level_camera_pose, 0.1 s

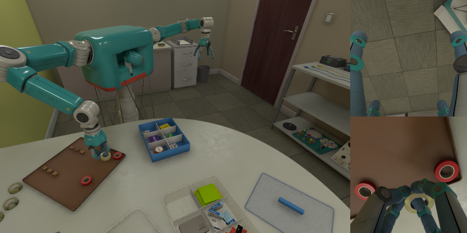R -319 570 547, 0 100 0, 100 0 -8, 6, tips 0 -5 123, 13 0 123, 0 14 123, -15 0 123. L 205 369 1311, 0 100 0, -57 0 -82, 126, tips 0 73 123, 73 0 123, 0 -73 123, -73 0 123. Base. Camera 645, 0 56 83, 100 0 0
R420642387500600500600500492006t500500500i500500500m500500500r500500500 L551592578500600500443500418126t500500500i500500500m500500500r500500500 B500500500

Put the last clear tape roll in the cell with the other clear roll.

R428634396500600500599500516000t500507495i487500493m500486492r513500493
